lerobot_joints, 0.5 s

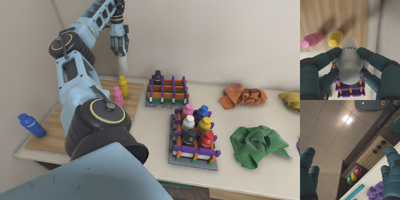R joints -8 126 23 119 -53 83 127, 379 -284 1163, 0 0 -100, 0 100 0, 112, tips 19 -66 131, 19 66 131, -19 66 131, -19 -66 131. L joints 57 97 -36 57 -99 109 10, 271 719 1145, 0 0 -100, 64 77 0, 23, tips 19 19 130, 19 -21 131, -19 -20 130, -19 20 130. Torso joints 751. Base. Head 62 45. Camera 90 74 1454, 33 62 -71, 88 -47 0
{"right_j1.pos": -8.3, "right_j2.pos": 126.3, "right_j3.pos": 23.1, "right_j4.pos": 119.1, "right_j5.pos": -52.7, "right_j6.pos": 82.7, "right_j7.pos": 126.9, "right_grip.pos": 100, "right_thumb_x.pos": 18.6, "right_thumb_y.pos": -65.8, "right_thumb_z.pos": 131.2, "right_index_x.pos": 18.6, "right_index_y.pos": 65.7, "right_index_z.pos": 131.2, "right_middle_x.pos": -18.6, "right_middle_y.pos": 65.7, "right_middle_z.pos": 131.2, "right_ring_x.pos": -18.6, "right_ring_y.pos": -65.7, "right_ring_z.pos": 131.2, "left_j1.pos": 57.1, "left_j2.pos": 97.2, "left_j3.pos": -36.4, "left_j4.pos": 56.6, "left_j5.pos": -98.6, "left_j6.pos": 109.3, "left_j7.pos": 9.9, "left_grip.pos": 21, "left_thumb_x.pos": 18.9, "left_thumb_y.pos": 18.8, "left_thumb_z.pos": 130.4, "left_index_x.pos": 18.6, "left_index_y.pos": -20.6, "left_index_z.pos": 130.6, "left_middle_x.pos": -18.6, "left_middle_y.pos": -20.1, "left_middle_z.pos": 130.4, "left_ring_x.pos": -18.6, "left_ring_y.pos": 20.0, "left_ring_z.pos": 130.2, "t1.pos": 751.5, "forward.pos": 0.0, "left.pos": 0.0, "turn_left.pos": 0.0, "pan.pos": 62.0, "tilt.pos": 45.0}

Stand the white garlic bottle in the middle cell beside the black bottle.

{"right_j1.pos": -8.1, "right_j2.pos": 126.2, "right_j3.pos": 23.1, "right_j4.pos": 119.2, "right_j5.pos": -52.7, "right_j6.pos": 82.7, "right_j7.pos": 127.0, "right_grip.pos": 100, "right_thumb_x.pos": 18.6, "right_thumb_y.pos": -65.8, "right_thumb_z.pos": 131.2, "right_index_x.pos": 18.6, "right_index_y.pos": 65.7, "right_index_z.pos": 131.2, "right_middle_x.pos": -18.6, "right_middle_y.pos": 65.7, "right_middle_z.pos": 131.2, "right_ring_x.pos": -18.6, "right_ring_y.pos": -65.7, "right_ring_z.pos": 131.2, "left_j1.pos": 58.5, "left_j2.pos": 90.9, "left_j3.pos": -28.2, "left_j4.pos": 57.9, "left_j5.pos": -106.8, "left_j6.pos": 115.3, "left_j7.pos": 10.7, "left_grip.pos": 7, "left_thumb_x.pos": 19.0, "left_thumb_y.pos": 5.2, "left_thumb_z.pos": 125.6, "left_index_x.pos": 18.6, "left_index_y.pos": 1.0, "left_index_z.pos": 121.7, "left_middle_x.pos": -18.6, "left_middle_y.pos": 0.5, "left_middle_z.pos": 122.5, "left_ring_x.pos": -18.6, "left_ring_y.pos": 0.4, "left_ring_z.pos": 122.4, "t1.pos": 751.3, "forward.pos": 0.0, "left.pos": 0.2, "turn_left.pos": 0.0, "pan.pos": 61.9, "tilt.pos": 44.9}
